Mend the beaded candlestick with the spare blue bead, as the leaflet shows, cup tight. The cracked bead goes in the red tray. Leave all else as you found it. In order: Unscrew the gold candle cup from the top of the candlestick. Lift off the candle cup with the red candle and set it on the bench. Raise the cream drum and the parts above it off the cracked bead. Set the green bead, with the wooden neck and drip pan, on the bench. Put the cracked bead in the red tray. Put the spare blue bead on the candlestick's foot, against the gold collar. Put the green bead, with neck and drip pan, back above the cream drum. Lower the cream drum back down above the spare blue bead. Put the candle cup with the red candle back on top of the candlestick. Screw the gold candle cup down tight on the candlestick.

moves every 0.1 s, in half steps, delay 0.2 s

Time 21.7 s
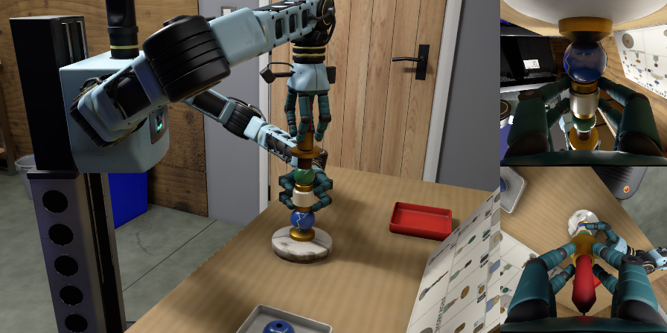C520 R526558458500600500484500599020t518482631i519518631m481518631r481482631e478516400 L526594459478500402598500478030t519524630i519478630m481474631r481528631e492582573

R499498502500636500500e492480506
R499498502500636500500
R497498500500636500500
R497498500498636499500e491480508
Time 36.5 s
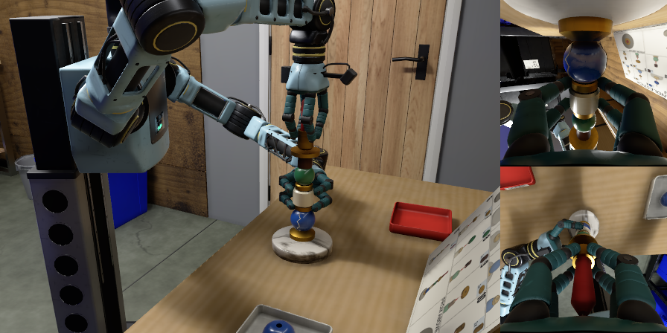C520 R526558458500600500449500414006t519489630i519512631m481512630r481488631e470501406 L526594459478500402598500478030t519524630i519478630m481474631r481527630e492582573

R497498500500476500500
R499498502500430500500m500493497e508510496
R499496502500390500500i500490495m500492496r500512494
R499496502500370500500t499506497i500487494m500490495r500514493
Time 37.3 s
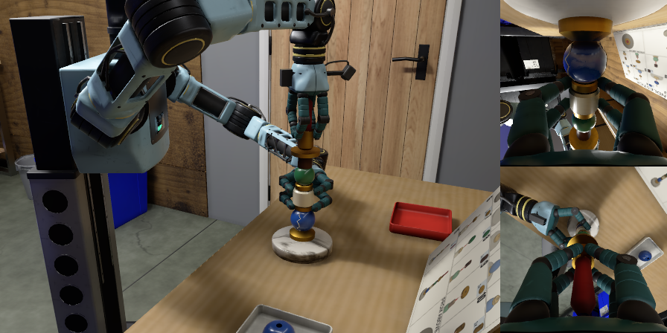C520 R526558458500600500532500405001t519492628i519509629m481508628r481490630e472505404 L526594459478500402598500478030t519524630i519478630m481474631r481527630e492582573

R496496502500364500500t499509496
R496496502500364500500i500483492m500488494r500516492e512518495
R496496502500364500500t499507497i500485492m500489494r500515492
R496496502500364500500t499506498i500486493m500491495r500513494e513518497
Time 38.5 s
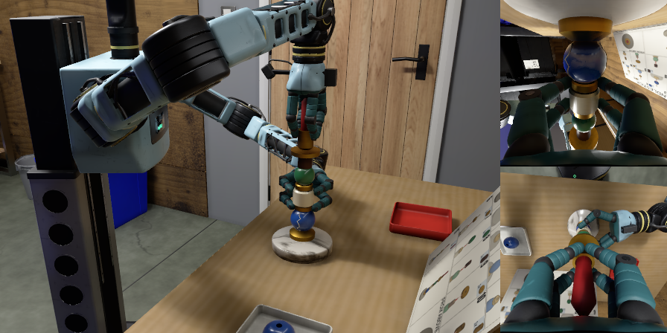C520 R526558458500600500540499592000t520494629i519510630m481507629r481493630e478516400 L526594459478500402598500478030t519524630i519478630m481474631r481527630e492582573

R497500500500364500500i500499500r500499501e510514500
R497500500500364500500t499498501m500503501r500499501
R497500500498364499500r500499501
R497500500498364499500i500499500e507514501
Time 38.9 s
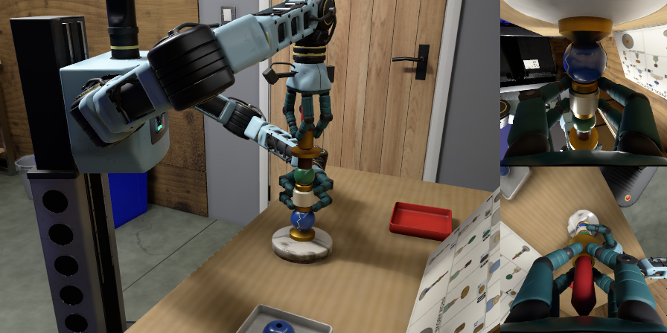C520 R526558458500600500459499591002t520492630i519510630m481507629r481492630e480519400 L526594459478500402598500478030t519524630i519478630m481474631r481527630e492582573

R497500500500364500500m500503501
R497500500500364500500r500498500
R497502500500364500500e507512501
R498502499500364500500t499499500
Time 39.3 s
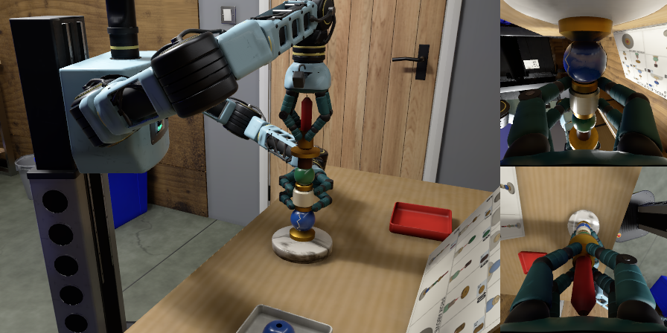C520 R526558458500600500402500520004t519491630i519511631m481508630r481491630e481521399 L526594459478500402598500478030t519524630i519478630m481474631r481527630e492582573

R498502499500390500500t499498501i500500499m500503501
R500500500500434500500t499496501i500503500m500505501r500496501
R499500502500498500500t499493500i500506500m500508501r500493501
R499500502500562500500t499493500i500507501m500508501r500492501 Lt500493499r500477493
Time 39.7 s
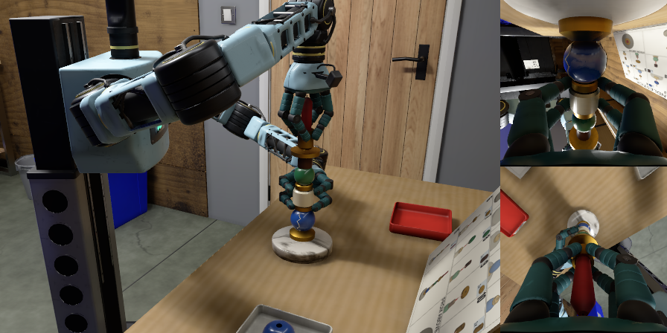C520 R526558458500600500415500448005t519490631i519511630m481509630r481490630e482524399 L526594459478500402598500478030t519524630i519478630m481474631r481527630e492582573

R497500500500608500500t500494500i500506501m500506501r500493501e494488501
R497500500500630497500t500497500i500503500m500503500r500496500
R499498502498636499500t500499500m500501500r500499500 Lt500492498m500524490
R497498503500636500500e495484503
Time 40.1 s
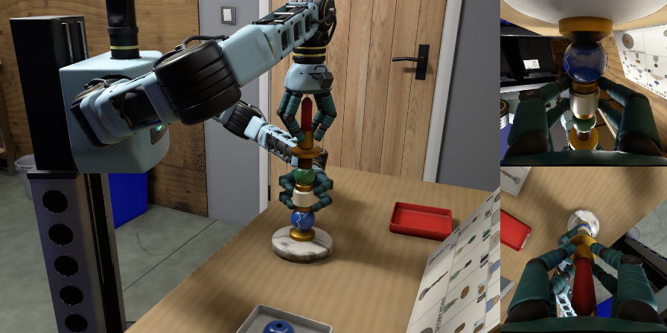C520 R526558458500600500401500483019t518482631i519517631m481518631r481482631e482524399 L526594459478500402598500478030t519525630i519478630m481474631r481527630e492582573

R497498503500636500500
R499498502500636500500
R499498502500636500500e493482502
R499498502500636500500
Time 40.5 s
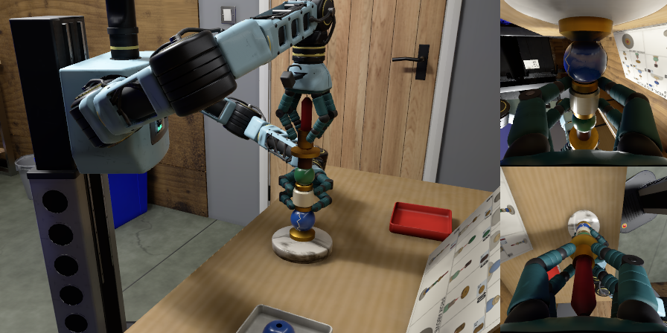C520 R526558458500600500415500553020t518481631i519518631m481518631r481482631e480521399 L526594459478500402598500478030t519525630i519478630m481474630r481527631e492582573

R496498502500636500500
R497500500500636500500e493484502
R499500502500636500500
R499498502500636500500
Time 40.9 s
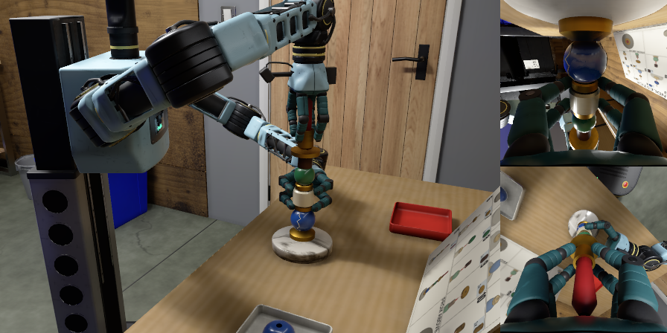C520 R526558458500600500493500600020t518482631i519518631m481518631r481482631e479518400 L526594459478500402598500478030t519525630i519479630m481474630r481527631e492582573

R497498503500636500500e492482506
R497498503500636500500
R497498503500634500500
R499498502498634499500e491480505
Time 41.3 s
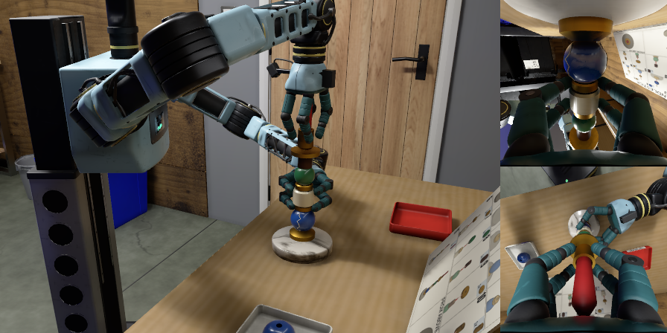C520 R526558458500600500570500572020t518482631i519518631m481518631r481482631e478515400 L526594459478500402598500478030t519525630i519479630m481474630r481527631e492582573

R497498500498636499500
R497498500500636497500e489476507
R497498500501636498500
R497498503501636498500e490478510
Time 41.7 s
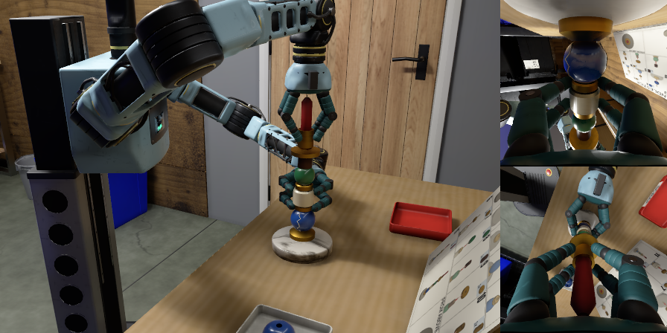C520 R526558458500600500600500507020t518482631i519518631m481518631r481482631e476512401 L526594459478500402598500478030t519525630i519479630m481474630r481527631e492582573

R497500503500636500500
R497498503500636500500e490476512
R499498502500636500500
R499498502500636500500e489474514
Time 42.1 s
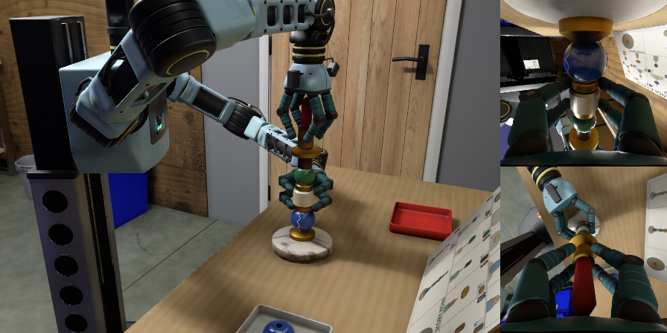C520 R526558458500600500564500424020t518482631i519518631m481518631r481482631e474508402 L526594459478500402598500478030t519525630i519479630m481474630r481527631e492582573

R497500500498634499500t500505500i500496500m500495500r500505500
R497498503498634499500e486472517
R497498500498610499500t500505500i500496500m500495500r500505500
R499498502500566500500t500502500m500499500r500501500
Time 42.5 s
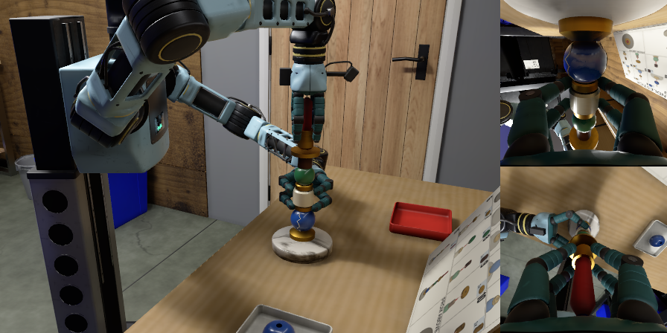C520 R526558458500600500487500401016t518484631i519517631m481516631r481484631e472504404 L526594459478500402598500478030t519525630i519479630m481474630r481527631e492582573

R499498502500528500500t500504498i500493497m500493497r500508497
Rt500510496i500485494m500484493r500516493
Rt500510495i500485493m500484492r500517492
R497498500t500507497m500487494
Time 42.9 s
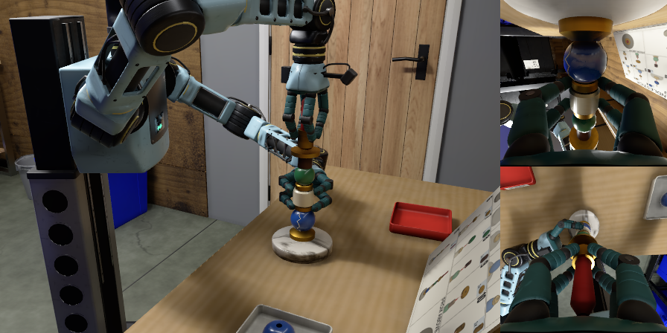C520 R526558458500600500450500414009t518487631i519513630m481513631r481487631e470501406 L526594459478500402598500478030t519525630i519479630m481474630r481527631e492582573

R497498500500474500500t500507497i500487494m500488494r500515493
R497498500500430500500i500488495m500488495e509512495
R499498502500390500500i500487494m500488494r500515493
R499498502500370500500t499508497i500486493m500487493r500516492
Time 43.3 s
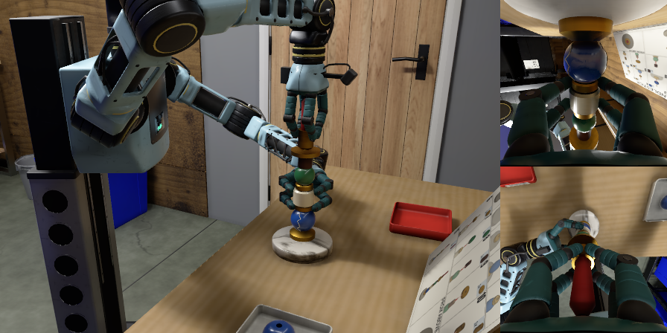C520 R526558458500600500452500412001t519492629i519509629m481507629r481491629e470501405 L526594459478500402598500478030t519525630i519479630m481474630r481527631e492582573

R497496503500366500500i500485493m500486493r500517492e516524490
R499496502500364500500r500516492
R497498503500364500500t499506497i500487494m500488494r500514493
R496498502500364500500t499504498i500489495m500491496r500510495e514522493
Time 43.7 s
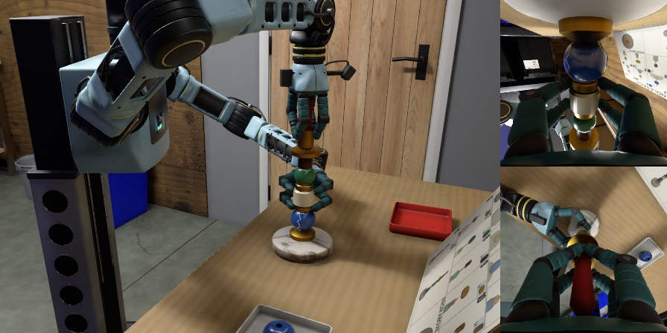C520 R526558458500600500532500405000t520494628i519508629m481505628r481493629e473505403 L526594459478500402598500478030t519525630i519479630m481474630r481527631e492582573

R496498502500364500500t499503499i500492497m500494498r500507497
R496498502500364500500t499501500i500494498m500496499r500505498
R496498502500364500500i500496499m500497499r500504499e511520496 Lm500523492
R496498502500364500500t499500500i500497499m500499499r500502499
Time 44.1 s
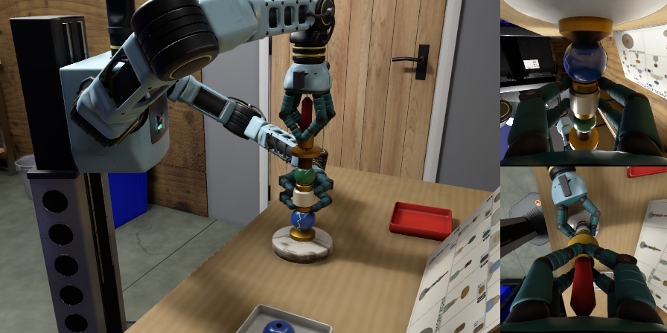C520 R526558458500600500592500460000t520493629i519509629m481506629r481493629e475509402 L526594459478500402598500478030t519525630i519479630m481474630r481527631e492582573

R496500502499364502500t499499501i500498500m500500499r500501500
R496500502499364502500t499498501i500498500m500501500r500500499e513518497
R496500502499364502500i500499500m500501501r500499500
R497500500500364500500t499498501i500499500m500501501
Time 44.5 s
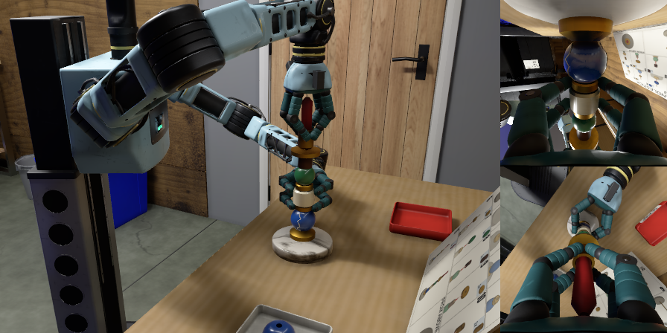C520 R526558458500600500591500541001t520493629i519510630m481507629r481492630e476513400 L526594459478500402598500478030t519525630i519479630m481474630r481527631e492582573

R497500500500364500500t499498501m500502501r500499501e508518496
R496500502500364500500t499498501
R496500502498364499500i500499500r500499501
R497502500497364500500e510514500
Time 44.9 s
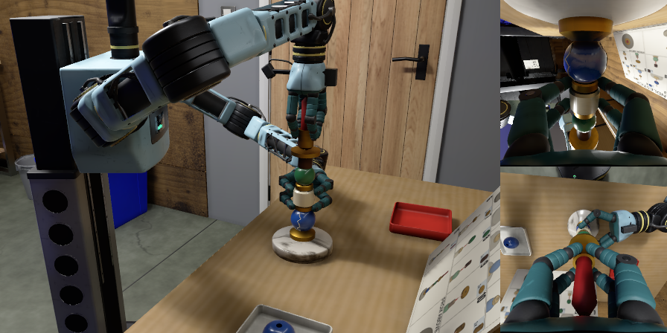C520 R527558458500600501530499595003t519491630i519511631m481508630r481492630e478517400 L526594459478500402598500478030t519525630i519479630m481474630r481527631e492582573

R497502500497364500500
R497502500499364502500r500498500
R497502500500364500500t499499500m500502501e509514502
R497502500500364500500
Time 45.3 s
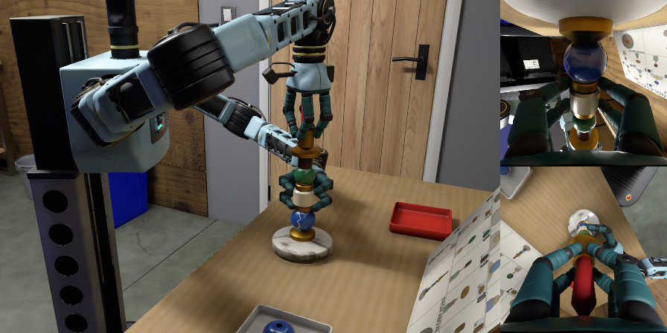C520 R527558458500600500459500591004t519491630i519511631m481508630r481492630e479519399 L526594459478500402598500478030t519525630i519479630m481474630r481528631e492582573

R496502499500364500500
R497502500500364500500e507514501
R497502500500364500500
R497500500498364499500
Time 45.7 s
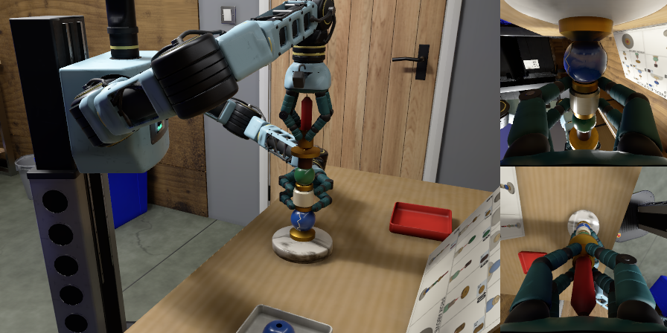C520 R526558458500600500402500520004t519490630i519510631m481508630r481491630e481522399 L526594459478500402598500478030t519525630i519479630m481474630r481528631e492582573

R497498500498390499500
R499494502500434500500i500501500
R499488502
R499484502
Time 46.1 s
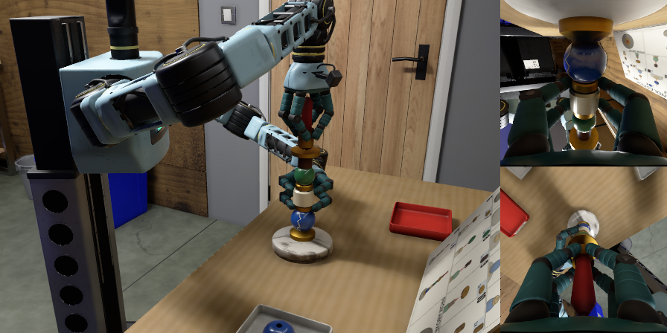C520 R526558458500600500415500448004t519490630i519510631m481509630r481490630e482524399 L526594459478500402598500478030t519525630i519479630m481474630r481528631e492582573

R497484500e499488504
hold
R497494503
hold
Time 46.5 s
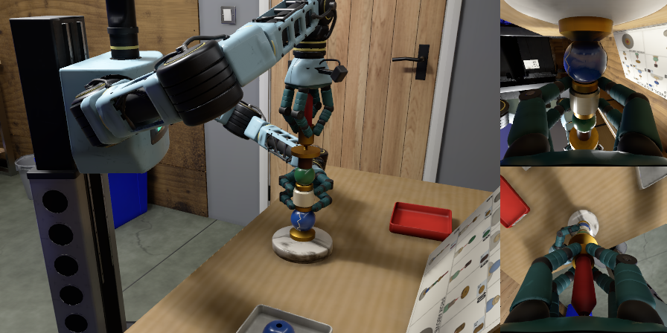C520 R526556458500600500418500443004t519490630i519511631m481509631r481490630e482524400 L526594459478500402598500478030t519525630i519479630m481474630r481527631e492582573

R497498503
hold
Rt500504499i500495498m500495498r500506498
Rt500509496i500487494m500487494r500514494
R496496499500502500500t500514494i500479489m500479489r500521489
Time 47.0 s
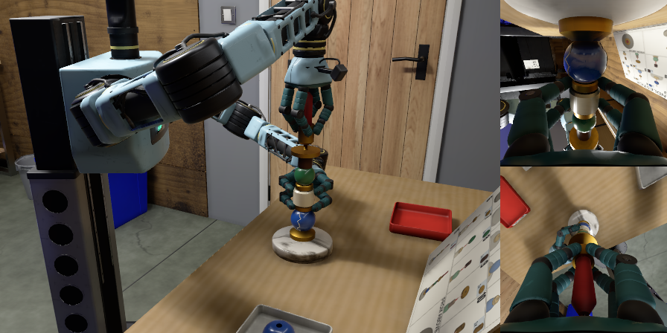C520 R526555458500600500418500443004t519490630i519511631m481509631r481490630e482523400 L526594459478500402598500478030t519525630i519479630m481474630r481527631e492582573

R489494494500506500500t499513494i500479489m500479489r500521489
R478492479498518499500t499510495i500481490m500482490r500519490
R462496458498536499500t499508496i500484492m500487493r500516492
R444500436500554500500t499507497i500487494m500490495r500513494
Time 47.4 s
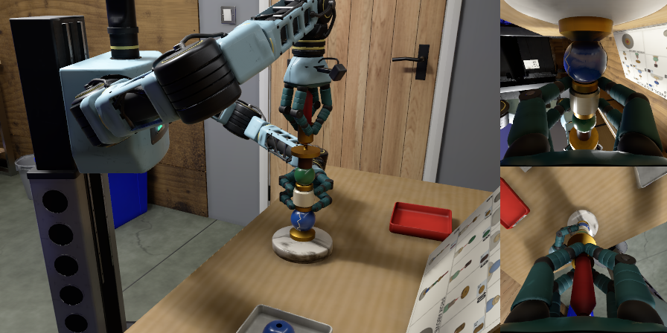C520 R526555457500600500417500444000t520494629i519508630m481504629r481494629e482523399 L526594459478500402598500478030t519525630i519479630m481474630r481527631e492582573

R428508417500568500500t498505498i500489495m500491496r500511495
R425524415500570500500i500490496m500493497r500510496
R435550425499562502500t498504499i500491497m500494497r500508497
R450584444500548503500t499503499i500492497m500495497r500507497
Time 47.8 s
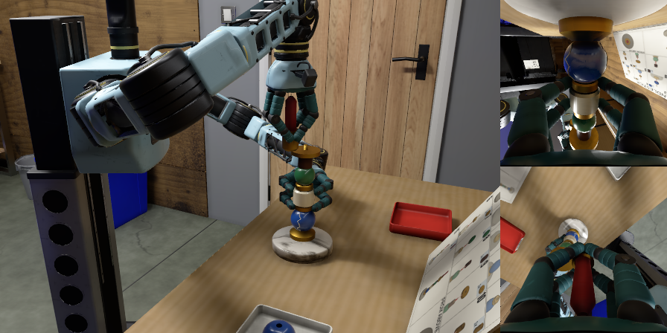C520 R518555447501600500405501469000t520494629i519508630m481504629r481494629e473526390 L526594459478500402598500478030t519525630i519479630m481474630r481527631e492582573

R466614462500534503500t499502499i500494498m500497498r500505498e438544465
R475632474499524502500t499501499i500496498m500498499r500503498e448544472
R478638479499520502500t499501500i500497499m500499500r500502499
R480640481500518500500t499500500i500498499m500501500r500501500
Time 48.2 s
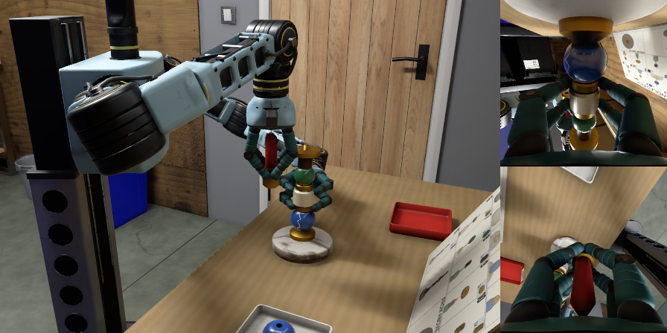C520 R508572435501600501400501503000t520493630i519509630m481505629r481493630e459534381 L526594459478500402598500478030t519525630i519479630m481474630r481527631e492582573

R480640481500518500500t499501500i500496499m500499500r500502500
R481632482498516499500i500497499
R483618486498514499500t499500500i500498499m500501500r500501499
R489592491r500501499
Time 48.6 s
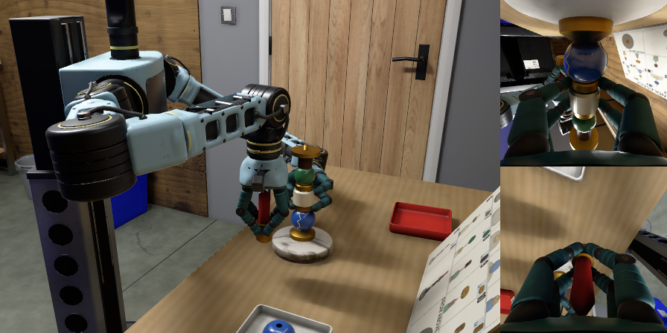C520 R505597431500600500401500515001t520492630i519509631m481506630r481493630e451542377 L526594459478500402598500478030t519525630i519479630m481474630r481527631e492582573

R493564496m500501500
R496538499t499498500i500501500m500503500r500499500
R499520502t499491501i500508501m500510501r500491501
Rt499483501i500516501m500518501r500483501
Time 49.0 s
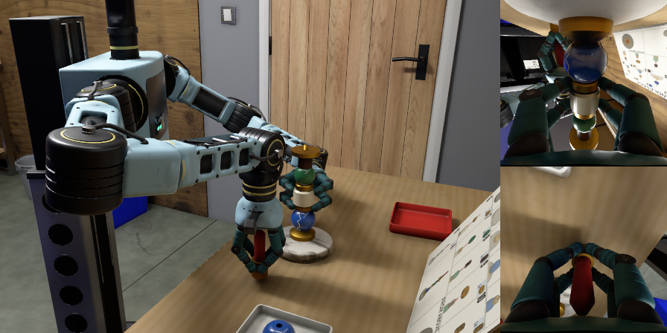C520 R503612429500600500402500520001t520492630i519509631m481507630r481492630e449546377 L526594459478500402598500478030t519525630i519479630m481474630r481527631e492582573

Rt499482501i500518501m500519501r500481501
R499500502t499486500i500513500r500485500
Rt500494500r500492500
Rr500497500
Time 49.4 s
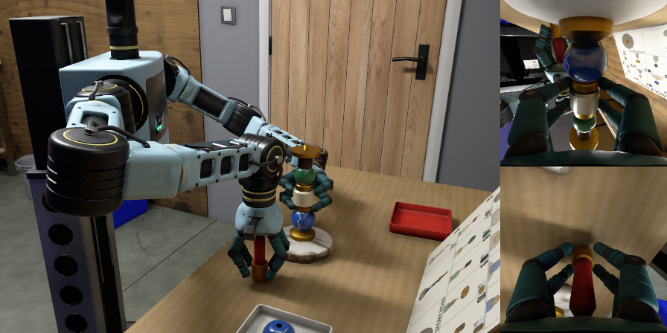C520 R503615429500600500402500520033t519475631i519524632m481524631r481477631e449547377 L526594459478500402598500478030t519525630i519479630m481474630r481527631e492582573

Rt500501500i500501500
R499490502t500489500i500512500m500512500r500489500
R499478502t500487500i500514500m500514500r500486500
R499452502
R499420502
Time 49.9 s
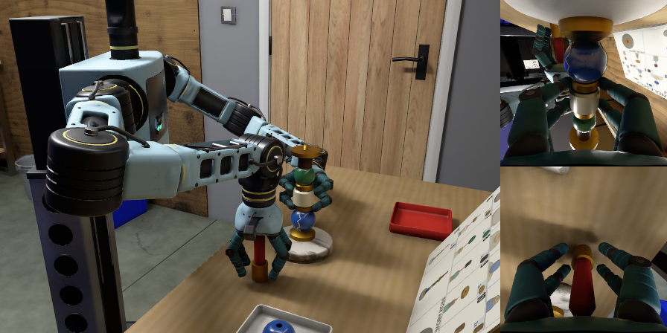C520 R503615429500600500402500520044t519469631i519530632m481530631r481470631e449547377 L526594459478500402598500478030t519525630i519479630m481474630r481527631e492582573

R499392504
R504370508t500499500
R509360515e526464509
R517356524
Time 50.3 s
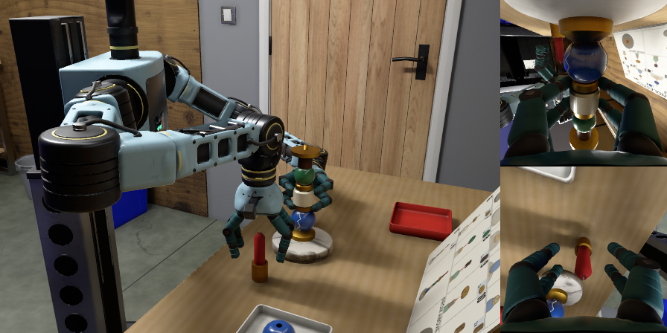C520 R503603429501600500402501520067t519459631i519542631m481541631r481458631e448545377 L526594459478500402598500478030t519525630i519479630m481474630r481527631e492582573

R521358531
R525358536
R531370544
R541392557
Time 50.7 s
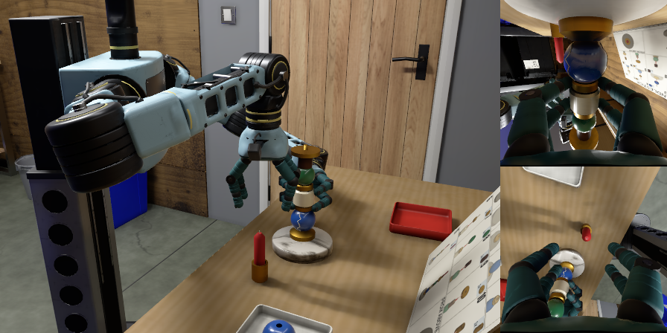C520 R505581432501600500402501520068t519458631i519542631m481542631r481458631e454538378 L526594459478500402598500478030t519525630i519479630m481474630r481527631e492582573

R556424574e584442559
R571458593e589448571
R573490594
R563516583501502498500
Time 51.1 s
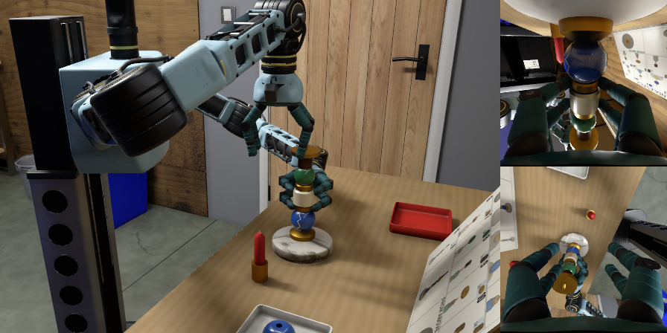C520 R513559442500600500402500519068t519458631i519542631m481542631r481458631e467528386 L526594459478500402598500478030t519525630i519479630m481474630r481527631e492582573

R544546560
R526576534
R510590516t500511500i500489500m500488500r500512500 Lt500491497i500516494m500522492
R501586506e504528493
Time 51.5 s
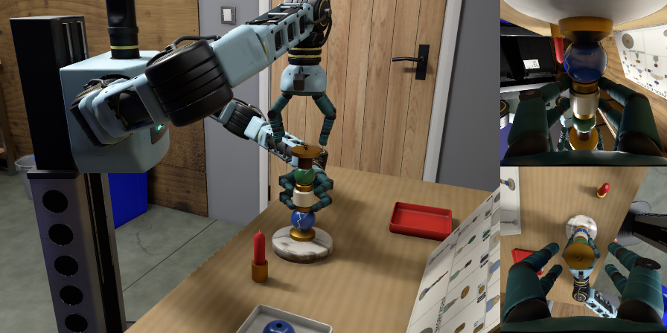C520 R525560456499600500402500520068t519458631i519542631m481542631r481458631e480524397 L526594459478500402598500478030t519525630i519479630m481474630r481527631e492582573

R497570503t500511500i500489500m500489500r500511500
R497554503t500504499i500493499m500493499r500507499
R499536502t500505500m500496500r500504500
Rt500512500i500488500m500488500r500512500
